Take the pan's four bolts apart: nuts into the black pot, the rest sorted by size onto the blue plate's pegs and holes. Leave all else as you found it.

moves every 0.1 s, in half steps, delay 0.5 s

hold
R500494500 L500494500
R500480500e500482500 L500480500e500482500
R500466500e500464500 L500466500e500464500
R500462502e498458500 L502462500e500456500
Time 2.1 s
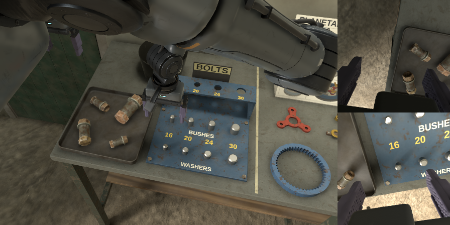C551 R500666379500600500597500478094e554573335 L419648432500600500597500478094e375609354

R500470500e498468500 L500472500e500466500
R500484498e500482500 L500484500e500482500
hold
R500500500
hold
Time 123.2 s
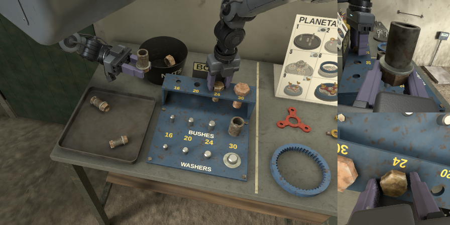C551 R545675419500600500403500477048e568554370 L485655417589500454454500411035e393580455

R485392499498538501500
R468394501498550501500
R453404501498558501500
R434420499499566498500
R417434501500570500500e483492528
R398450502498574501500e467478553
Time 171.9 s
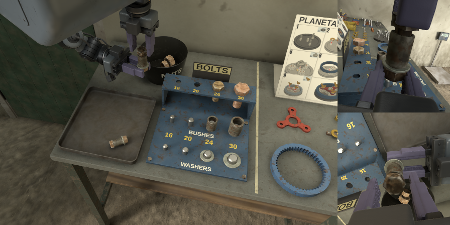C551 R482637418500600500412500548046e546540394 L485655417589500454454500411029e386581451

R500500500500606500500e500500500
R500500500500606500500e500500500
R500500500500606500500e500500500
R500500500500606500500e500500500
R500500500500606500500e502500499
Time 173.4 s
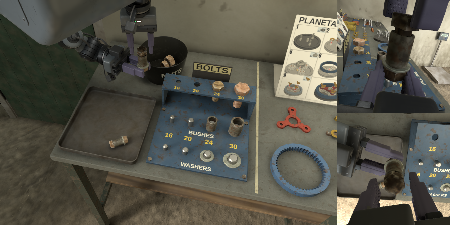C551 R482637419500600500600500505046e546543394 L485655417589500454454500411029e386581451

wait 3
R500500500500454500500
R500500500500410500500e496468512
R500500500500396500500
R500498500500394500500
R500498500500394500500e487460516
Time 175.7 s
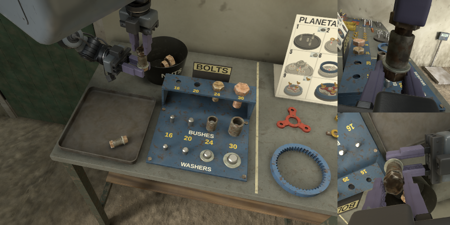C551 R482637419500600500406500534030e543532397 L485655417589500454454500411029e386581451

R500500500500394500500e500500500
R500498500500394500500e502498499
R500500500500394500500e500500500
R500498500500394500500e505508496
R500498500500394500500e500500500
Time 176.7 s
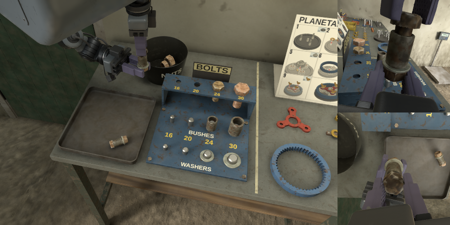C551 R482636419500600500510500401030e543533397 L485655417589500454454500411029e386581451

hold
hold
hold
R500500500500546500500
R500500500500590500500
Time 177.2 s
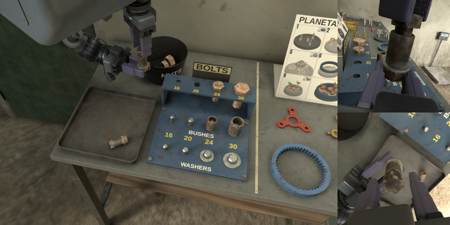C551 R482636419500600500555500417046e542529398 L485655417589500454454500411029e386581451

R500500500500604500500
R501500502500606500500
R500500500500606500500
R500502500500606500500e507520491
R500502500500606500500e504512494
R501500502500606500500e498500501
R500500500500606500500e500500500
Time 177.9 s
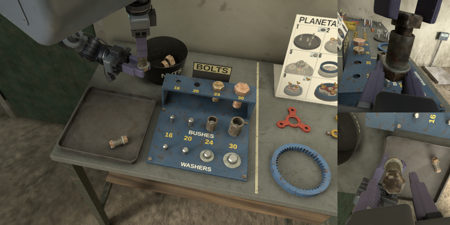C551 R482636419500600500505500400046e544535397 L485655417589500454454500411029e386581451

R500498500500606500500e499494503
R500500500500606500500
R500500500500606500500e500500500
R499500498500606500500e498500501
R500500500500606500500e497494503
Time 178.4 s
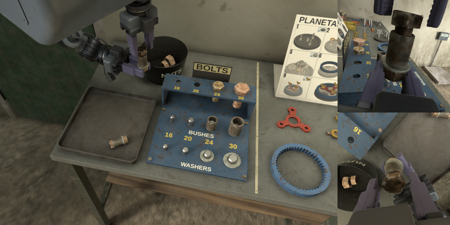C551 R482636419500600500418500443046e546540395 L485655417589500454454500411029e386581451

R500500500500606500500e498502501
R501498502500606500500e499494503
R500500500500606500500
R500500500500606500500e498500501
R500500500500606500500e498500501
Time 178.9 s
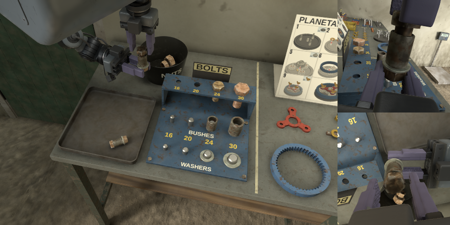C551 R482636419500600500408500538046e546540394 L485655417589500454454500411029e386581451

R501500502500606500500e497494503
R500500500500606500500e500502500
R500500500500606500500e500500500
R500500500500606500500e499506498
R500500500500606500500e500498500
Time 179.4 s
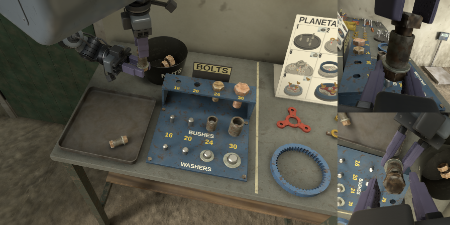C551 R482636418500600500483500599046e546540394 L485655417589500454454500411029e386581451

R499500498498606501500e502500499
R500500500500600500500
R500500500500562500500
R500500500500522500500
hold
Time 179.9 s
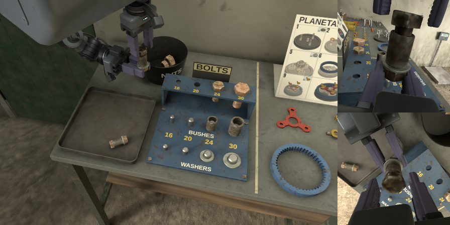C551 R482636419500600500574499567046e545540394 L485655417589500454454500411029e386581451

R500500500500500500472
hold
hold
hold
hold
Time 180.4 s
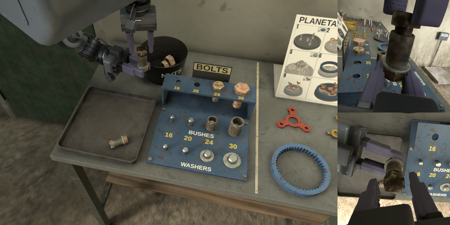C551 R482636419500600500600500505046e546542394 L485655417589500454454500411029e386581451

hold
hold
hold
R500500500500454500500
R500500500500408500500e496468512
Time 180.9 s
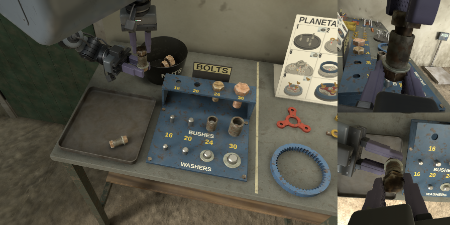C551 R482636419500600500600500505030e546542394 L485655417589500454454500411029e386581451

R500500500500392500500
R500500500500390500500
R500500500500392500500e490464512
R500498500500392500500e495472508
R500498500500390500500e494484507
R498500501500390500500e500500500
R498500501500392500500e500498500
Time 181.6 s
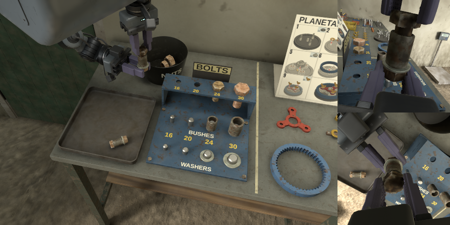C551 R482636419500600500576500565030e545537396 L485655417589500454454500411029e386581451

R500500500500392500500e500500500
R500500500500392500500e502502499
R500500500500390500500e504502499
R500500500500390500500e500498500
R500500500498392501500e500498500
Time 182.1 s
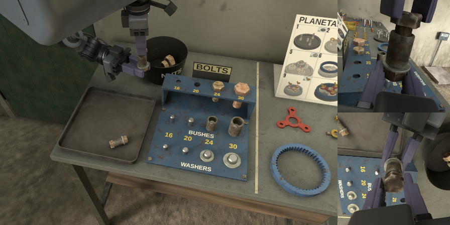C551 R482636419500600500484500599030e543532398 L485655417589500454454500411029e386581451

R500500500498392501500e500502500
R499500498500390500500e502500499
R499498498500390500500e503506497
R500500500500392500500
R500500500500392500500e500500500
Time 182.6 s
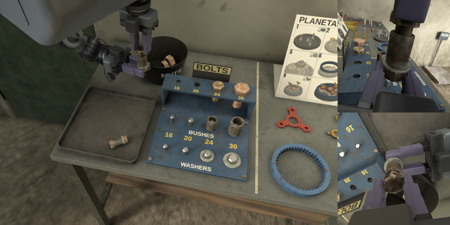C551 R482636419500600500407500537030e543532398 L485655417589500454454500411029e386581451

R502500499500390500500e502502499
R500500500498392501500e500502500
R500498500500398500500
R500492500500436500500
R502486499
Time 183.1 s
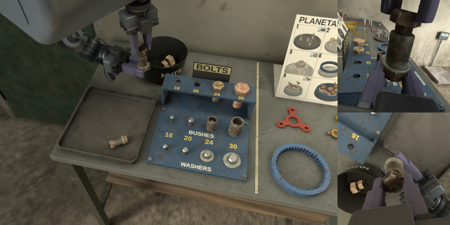C551 R482636419500600500421500439030e543531398 L485655417589500454454500411029e387581451

hold
R500496500500500500500
R498498501
hold
R501494502
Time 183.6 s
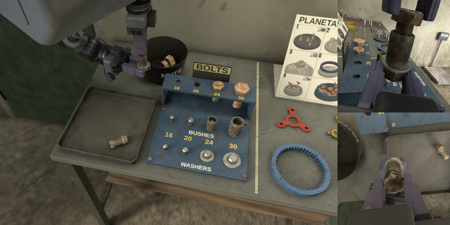C551 R482635419500600500488500401030e543529398 L485655417589500454454500411029e386581451

R500470500
R500444500
R507436502500502500500
R518446502500508500500
R542474503500520500500
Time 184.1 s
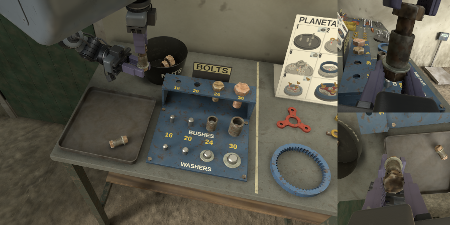C551 R482634419500600500488500401030e543528398 L485655417589500454454500411029e386581451

R570498505500532500500
R596516506500548500500
R608528508500564500500
R608542508500574500500
R602554509499576498500
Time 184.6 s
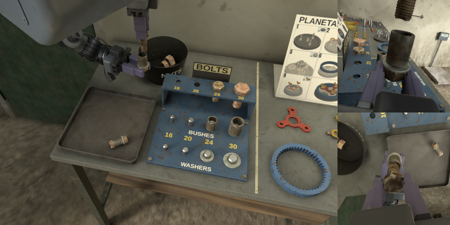C551 R485621419500600500484500401030e547521397 L485655417589500454454500411029e386581451

R588568505499574498500
R570580505500568500500
R551592504500560500500
R533596503502550499500
R516584503502532499500
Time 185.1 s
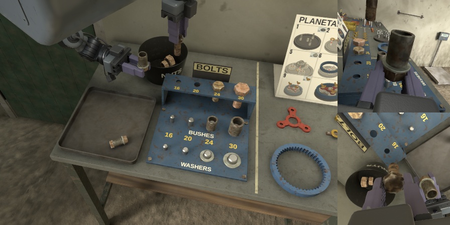C551 R512629421500600500434500425030e564524385 L485655417589500454454500411029e386581451

R506564500500516500500
R501532502
R499508503
R499498503502500499500
hold
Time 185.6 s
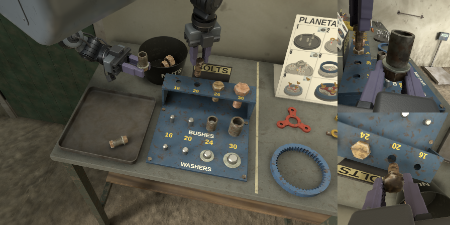C551 R527653422500600500404500473030e569541377 L485655417589500454454500411029e386581451

hold
R500498500
R500500500
R500506500
R501512497
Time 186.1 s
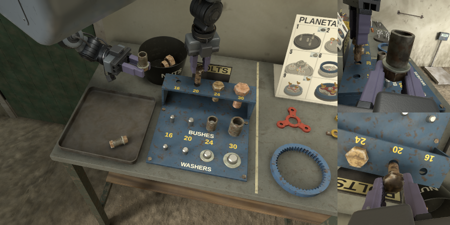C551 R527659422500600500403500477030e567547376 L485655417589500454454500411029e386581451

R501514497
R500512500
R501512502
R500512500
R500508500
R500502500501500502500
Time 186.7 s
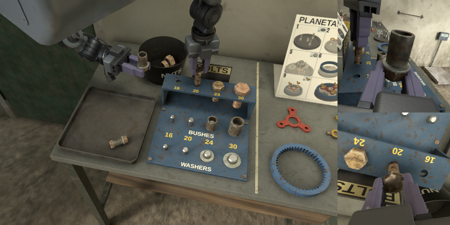C551 R527661422500600500403500477030e566548376 L485655417589500454454500411029e386581451

hold
R500498500
hold
R500502500
R500524500
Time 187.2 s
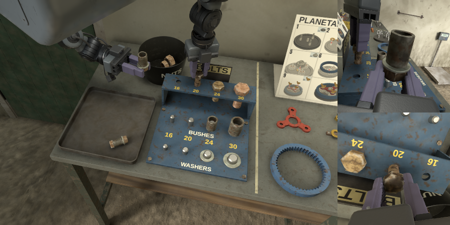C551 R528664422500600500403500477030e565550376 L485655417589500454454500411029e386581451

R500546500
R498550501
R500544500500500500512
R500526500
hold
hold
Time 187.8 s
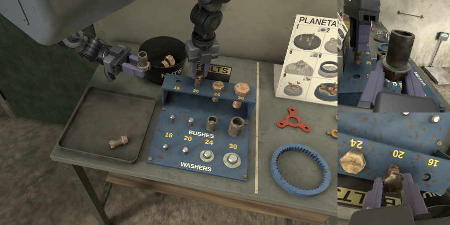C551 R528666422499600501403499477030e565551376 L485655417589500454454500411029e386581451

hold
hold
hold
hold
R502464499500502500503
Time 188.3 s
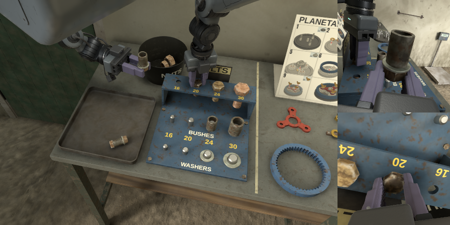C551 R527675422499600500403499477030e561556377 L485655417589500454454500411029e386581451

R500428500500508500500
R496402501499530498500
R485392499500552500500
R471396498500566500500
R460408496498574501500
R443424496498578501500e490470525
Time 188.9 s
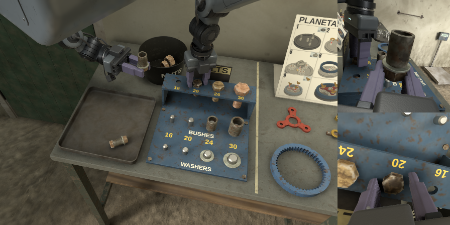C551 R527673422499600500403499478045e562555376 L485655417589500454454500411029e386581451

R430438496498580501500e475452548
R412456495498584501500e460454558
R403472492498586501500e442466562
R392486492498582501500e427472566
R392496492500574500500e422498555
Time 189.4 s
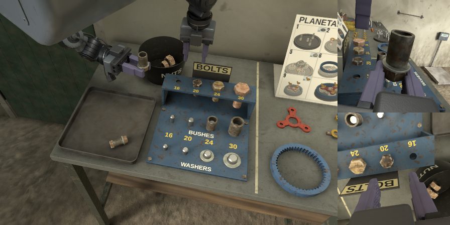C551 R522645421500600501403499526045e569546374 L485655417589500454454500411029e386581451

R407500492500556500500e434520535
R432502496498536501500e447520524
R465502498500518500500e469510514
Re491504504
R500500500500500500500
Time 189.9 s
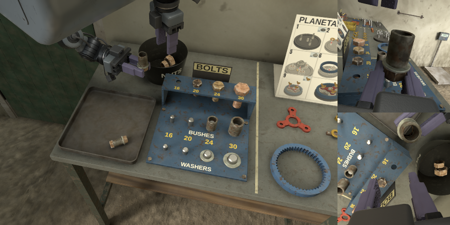C551 R498635420500600500449500586045e557535389 L485655417589500454454500411029e386581451

hold
hold
hold
R502520499
R504540499498500501500
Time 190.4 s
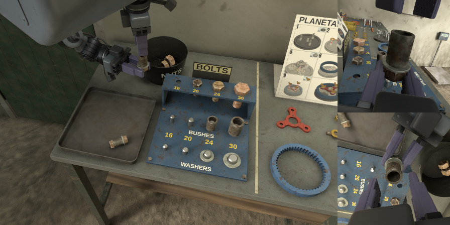C551 R482635418500600500477500597045e546539395 L485655417589500454454500411029e386581451

R502544499
R500536500
R500520500
R500506500
hold
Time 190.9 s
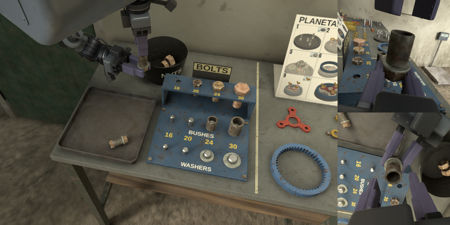C551 R482636419500600500477500597045e545540395 L485655417589500454454500411029e386581451

R500500500500500500460
R500500500500500500460
R500500500500500500460
R500500500500500500460
hold
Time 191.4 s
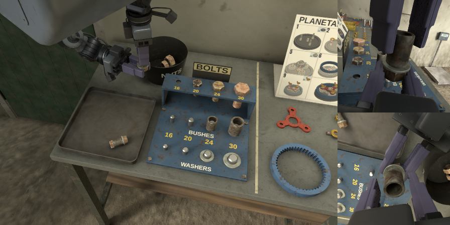C551 R483644419500600499477501597045e544544394 L485655417589500454454500411029e386581451

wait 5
R500476500
R504456499500502500500
R522462490500510500500
R542480476500520500500e541476484
R567502462500536500500e560476471
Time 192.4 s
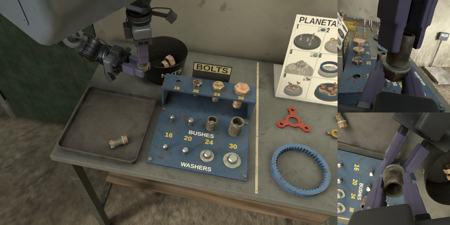C551 R483644418500600499477501597028e544544394 L485655417589500454454500411029e386581451

R587518452500552500500e575496450
R593534446500566500500e582516433
R589546447500572500500e575536421
R579560455500574500500e560552415
R569572461500574500500
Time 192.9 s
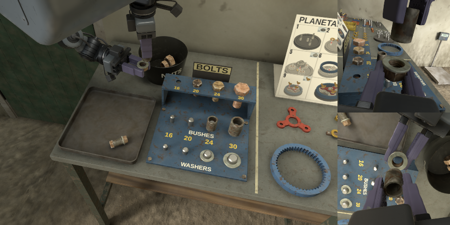C551 R487637416500600500485500599028e550539392 L485655417589500454454500411029e386581451

R556586468500574500500
R544600475500570500500
R530606482500562500500
R519604488501552497500e478562470
R509588495502534499500e474548486
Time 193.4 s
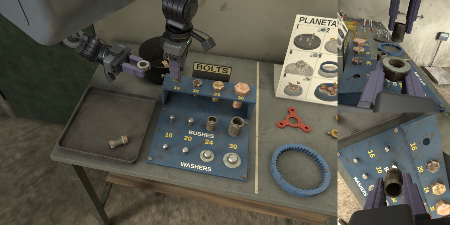C551 R511647403500600500544500590028e570545374 L485655417589500454454500411029e386581451

R502566499500516500500
R503536501500506500500
hold
hold
hold
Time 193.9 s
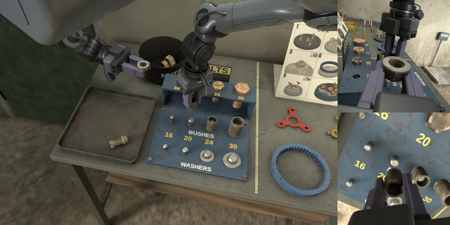C551 R522675396500600500588500547028e571562359 L485655417589500454454500411029e386581451

hold
hold
R499506503
R499514503
R498520501
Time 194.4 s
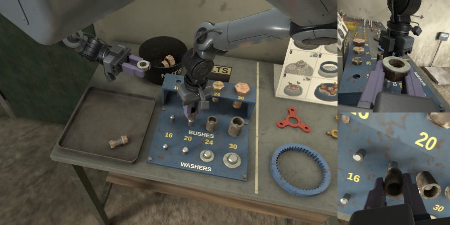C551 R522684396500600500592500540028e567567358 L485655417589500454454500411029e386581451

R500520500
R500522500
R498526501
R500528500
R501526502500500500512
R500516500
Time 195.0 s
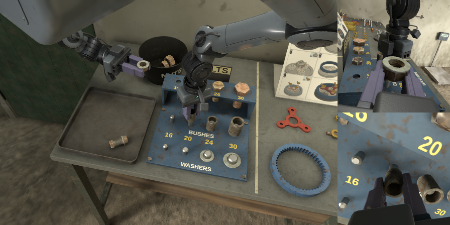C551 R522687397500600500592500540028e566569359 L485655417589500454454500411029e386581451

hold
hold
R500500500
hold
hold
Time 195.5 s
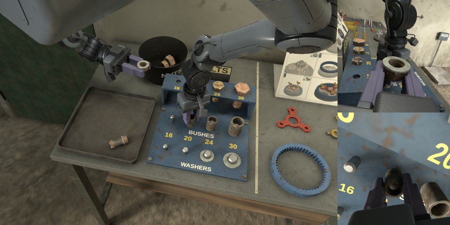C551 R522694397500600499592500540028e562572359 L485655417589500454454500411029e386581451

R500462500e522478500
R500420500500500500512e540458500
R500392504500498500500e547448499
R491380505500496500500e542444503
R481374512500492500500e532444516
R470378518500490500500e516448530
R454394526500490500500e494458547
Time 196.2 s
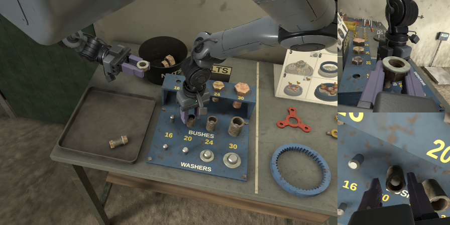C551 R522688397500600500592500540040e563571359 L485655417589500454454500411029e386581451

R438414534498490501500e473466564
R424436542498492501500e453462584
R413456548499492498500e435454599
R405478553499492498500e416466596
R401492554500492500500e407488578
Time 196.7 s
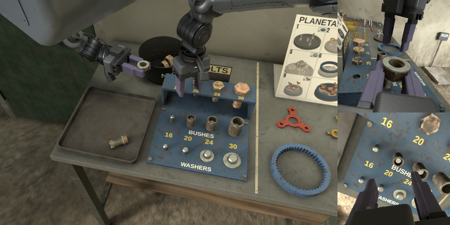C551 R517656400500600501589500545052e573556362 L485655417589500454454500411029e386581451

R413498548500494500500
R434502535500496500500
R465502520
R489500506
hold
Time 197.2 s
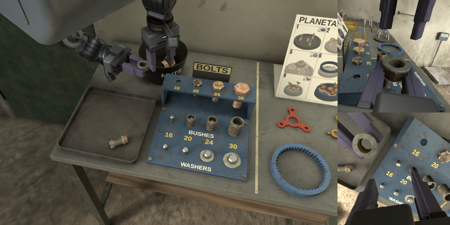C551 R494644412500600500585500552052e559546384 L485655417589500454454500411029e386581451

R500500500
R500504500
R500526500
R501546497499500503500
R501534497
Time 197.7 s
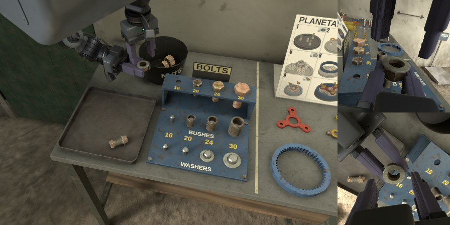C551 R482644419501600500584500555052e544547392 L485655417589500454454500411029e386581451

hold
hold
R500500500500500500460
R500500500500500500460
R500500500500500500460
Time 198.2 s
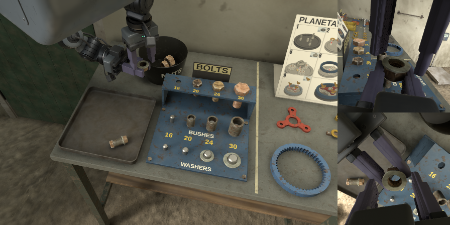C551 R482650418499600500584501555052e544550391 L485655417589500454454500411029e386581451

hold
R500500500500500500460
R500500500500500500463
hold
hold
R500478500
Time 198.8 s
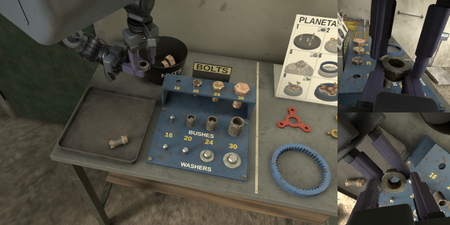C551 R483650418499600500584501555042e544551391 L485655417589500454454500411029e386581451

R501458497
R513462482
R525482465
R538504443e548496473
R550520423 L501500504500500504500
R559528412 L510506526497498525500
